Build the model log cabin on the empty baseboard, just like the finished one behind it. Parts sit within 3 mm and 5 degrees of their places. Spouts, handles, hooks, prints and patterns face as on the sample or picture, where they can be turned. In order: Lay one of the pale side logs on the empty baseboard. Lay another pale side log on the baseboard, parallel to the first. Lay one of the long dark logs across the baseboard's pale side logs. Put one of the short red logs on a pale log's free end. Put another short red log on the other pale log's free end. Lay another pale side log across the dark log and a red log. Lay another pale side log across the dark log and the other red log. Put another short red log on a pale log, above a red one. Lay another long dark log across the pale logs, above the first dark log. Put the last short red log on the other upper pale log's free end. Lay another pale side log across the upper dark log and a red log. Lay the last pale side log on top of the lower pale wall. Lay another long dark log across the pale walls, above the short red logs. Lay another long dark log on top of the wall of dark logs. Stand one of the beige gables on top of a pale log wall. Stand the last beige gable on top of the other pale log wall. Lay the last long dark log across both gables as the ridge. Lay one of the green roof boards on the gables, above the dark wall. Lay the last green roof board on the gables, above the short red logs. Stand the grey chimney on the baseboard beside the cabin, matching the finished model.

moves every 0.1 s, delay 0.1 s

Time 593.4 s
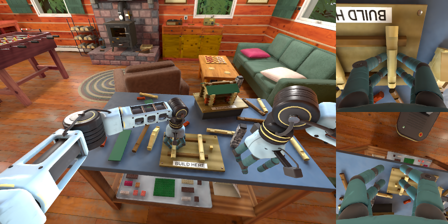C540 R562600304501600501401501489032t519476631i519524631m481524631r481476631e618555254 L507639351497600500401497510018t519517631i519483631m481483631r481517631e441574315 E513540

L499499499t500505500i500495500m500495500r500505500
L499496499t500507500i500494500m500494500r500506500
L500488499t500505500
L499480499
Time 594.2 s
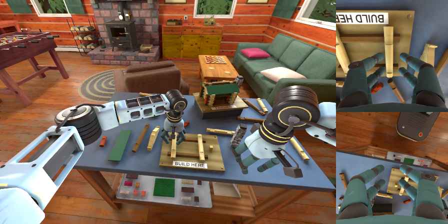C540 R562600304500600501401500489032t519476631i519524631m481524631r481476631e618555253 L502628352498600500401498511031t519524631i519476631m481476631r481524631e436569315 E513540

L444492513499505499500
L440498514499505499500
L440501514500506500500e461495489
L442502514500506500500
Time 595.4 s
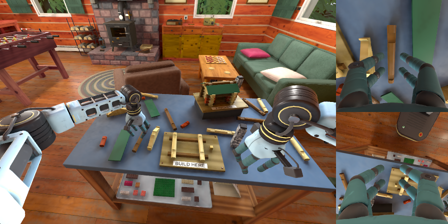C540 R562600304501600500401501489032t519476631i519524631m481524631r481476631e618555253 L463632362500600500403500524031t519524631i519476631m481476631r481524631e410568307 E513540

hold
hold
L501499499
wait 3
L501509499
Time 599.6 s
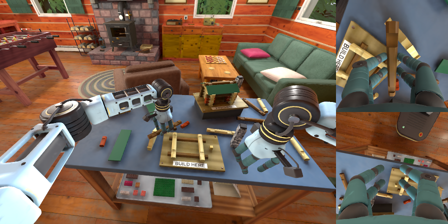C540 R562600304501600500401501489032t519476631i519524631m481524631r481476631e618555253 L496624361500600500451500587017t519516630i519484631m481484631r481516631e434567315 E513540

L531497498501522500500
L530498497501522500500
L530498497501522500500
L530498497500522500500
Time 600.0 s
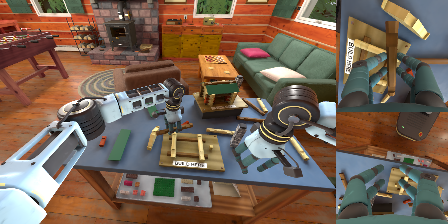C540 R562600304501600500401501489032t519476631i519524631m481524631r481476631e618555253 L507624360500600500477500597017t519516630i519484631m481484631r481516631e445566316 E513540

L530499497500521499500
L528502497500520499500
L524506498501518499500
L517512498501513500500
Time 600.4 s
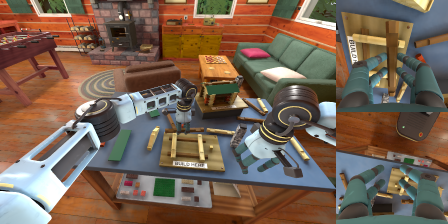C540 R562600304501600501401501489032t519476631i519524631m481524631r481476631e618555253 L518625360500600500502500600017t519516630i519484631m481484631r481516631e455566315 E513540

L509516499501507500500
L503513499
hold
hold
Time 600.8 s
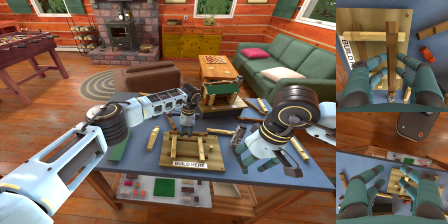C540 R562600304500600501401501489032t519476631i519524631m481524631r481476631e618555253 L520629360500600500508500600017t519516630i519484631m481484631r481516631e459568314 E513540

hold
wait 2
L498499499500501500500
hold
hold
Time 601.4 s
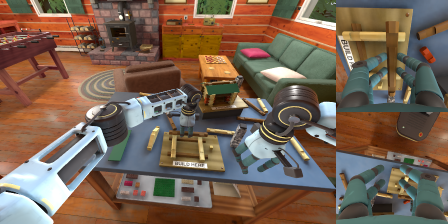C540 R562600304500600500401501489032t519476631i519524631m481524631r481476631e618555253 L520629360500600500509500600017t519516630i519484631m481484631r481516631e459568314 E513540

hold
L499505499499500500500
L499510500
L500514500499500500500
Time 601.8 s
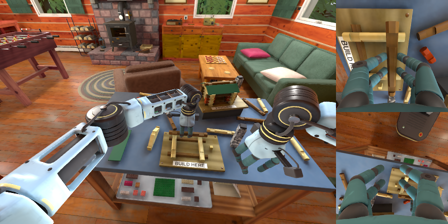C540 R562600304501600501401501489032t519476631i519524631m481524631r481476631e618555253 L520631360500600499509501600017t519516630i519484631m481484631r481516631e460569314 E513540

L499514500
L499512499
L499510499
L499507499
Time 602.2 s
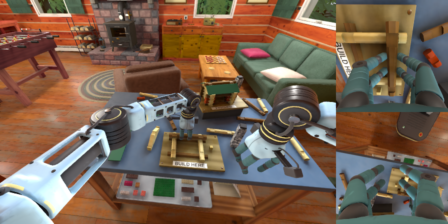C540 R562600304500600501401501489032t519476631i519524631m481524631r481476631e618555253 L520636360500600499509501600017t519516630i519484631m481484631r481516631e461571313 E513540

L499505499
hold
hold
hold
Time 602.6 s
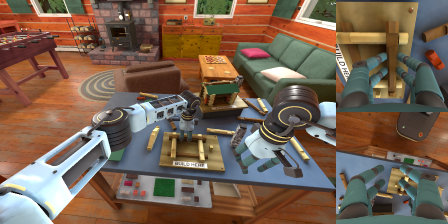C540 R562600304500600501401501489032t519476631i519524631m481524631r481476631e618555253 L521637360500600499509501600017t519517631i519483631m481483631r481517631e462571312 E513540

L499500499t500493498i500512496m500512496r500488496
L499501499t500498500i500504499m500504499r500496499
Lt500501500i500499500m500499500r500501500
Lt500503500i500497500m500497500r500503500
L498499499t500505500i500495500m500495500r500505500
L498495499
L498487499
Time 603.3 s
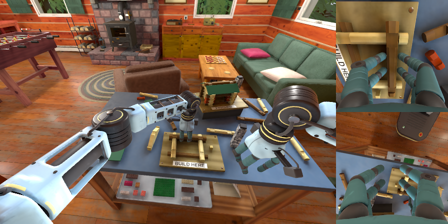C540 R562600304500600500401501489032t519476631i519524631m481524631r481476631e618555253 L520637360500600499509501600026t519521631i519479631m481479631r481521631e461571312 E513540

L498479498t500502500i500498500m500498500r500502500
L494470498500502500500
L487464498500505500500i500499500m500499500r500501500
L470469499500511500500m500499500
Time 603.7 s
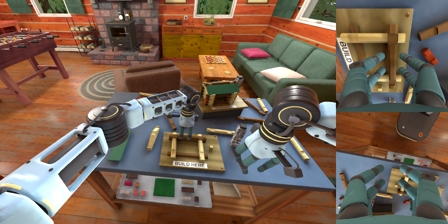C540 R561600304500600501401500489032t519476631i519524631m481524631r481476631e618555253 L519628360500600499512501599030t519523631i519477631m481477631r481523631e457567314 E513540

L455480498499516499500
L444490497499520500500
L441494497499522500500
L440497497500522500500
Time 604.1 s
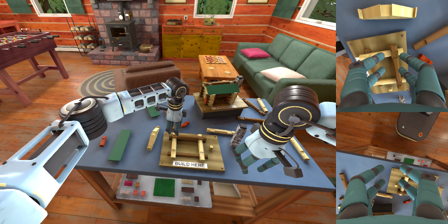C540 R562600304500600500401500489032t519476631i519524631m481524631r481476631e618555253 L502622360500600499533500594030t519523631i519477631m481477631r481523631e439565316 E513540

L441499498500522500500
L441500498499522500500
L441501497499522500500
L442501497499522500500
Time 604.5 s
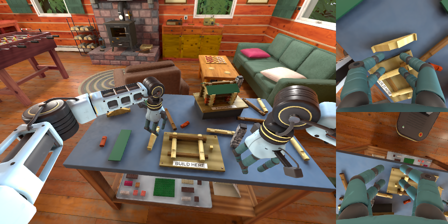C540 R562600304500600500401500489032t519476631i519524631m481524631r481476631e618555253 L481622359501600499558500582030t519523631i519477631m481477631r481523631e420565312 E513540

L442501497500522500500
L442501497500522501500
L442502497500522501500
L443502498500522501500e468496478
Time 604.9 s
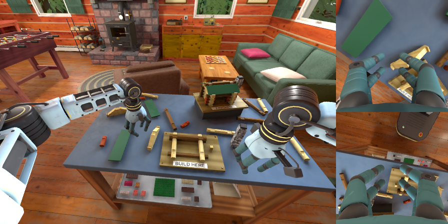C540 R562600304500600500401501489032t519476631i519524631m481524631r481476631e618555253 L460623358500600500578500563030t519523631i519477631m481477631r481523631e405564305 E513540

L443502498500522500500e471494479
L443502498500522500500
L443503497500522500500
L443504497500522501500
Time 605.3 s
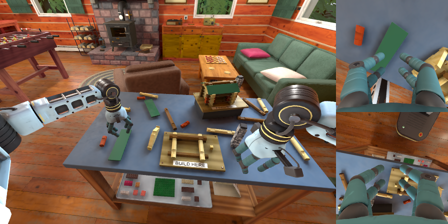C540 R562599304500600501401501489032t519476631i519524631m481524631r481476631e618555253 L439623358501600500592499539030t519523631i519477631m481477631r481523631e394562296 E513540

L443505497500522501500
L447508497500520500500
L453511498500518500500
L468516498500512501500
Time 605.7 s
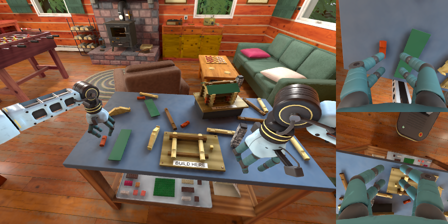C540 R562599304501600501401501489032t519476631i519524631m481524631r481476631e619555254 L420626357501600499599499514030t519523631i519477631m481477631r481523631e388562288 E513540

L483518499501507501500
L494513499
L499506499
L500501498500500500500
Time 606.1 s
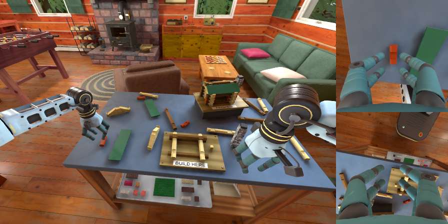C540 R562599304501600500401501489032t519476631i519524631m481524631r481476631e618555253 L415631357500600500600500508030t519523631i519477631m481477631r481523631e387563287 E513540

hold
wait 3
L502499500
hold
L502499499
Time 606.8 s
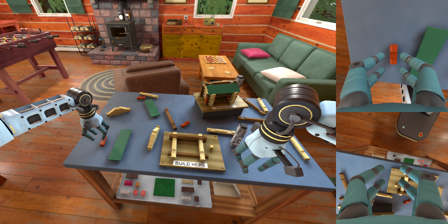C540 R562599304501600500401501489032t519476631i519524631m481524631r481476631e618555254 L415631357500600500600500508030t519523631i519477631m481477631r481523631e387563287 E513540

hold
L501499499
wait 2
L501508499
L502518499
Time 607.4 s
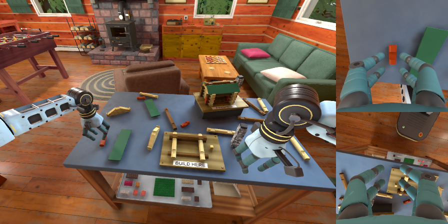C540 R562599304501600500401501489032t519476631i519524631m481524631r481476631e618555254 L416631357500600500600500508030t519523631i519477631m481477631r481523631e387563287 E513540

L502523500
L501522499
L501517499
L501513498
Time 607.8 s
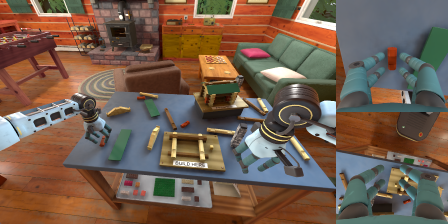C540 R562599304501600500401501489032t519476631i519524631m481524631r481476631e618555253 L416639358500600499600500508030t519523631i519477631m481477631r481523631e388565289 E513540

L501507499
hold
hold
hold
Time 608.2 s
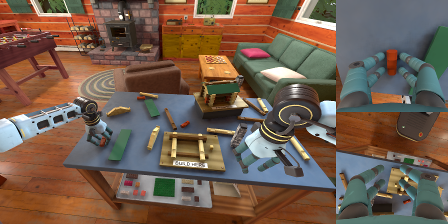C540 R562599304501600500401501489032t519476631i519524631m481524631r481476631e618555254 L416642358500600500600500508030t519523631i519477631m481477631r481523631e389566289 E513540

Lt500495500i500505500m500505500r500495500
L500500499
Lt500495500i500505500m500505500r500495500
Lt500495500i500505500m500505500r500495500
Lt500495500i500505500m500505500r500495500
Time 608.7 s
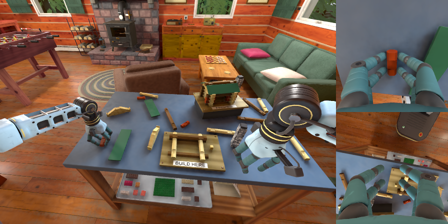C540 R562599304501600500401501489032t519476631i519524631m481524631r481476631e618555254 L416642358500600500600500508020t519518631i519482631m481481631r481518631e389566289 E513540

Lt500499500i500501500m500501500r500499500
Lt500496498i500508497m500507497r500493497
L500497499t500492496i500514494m500514494r500487494
L500490499t500489496i500517493m500517493r500484493
L501481499500499500500t500490496
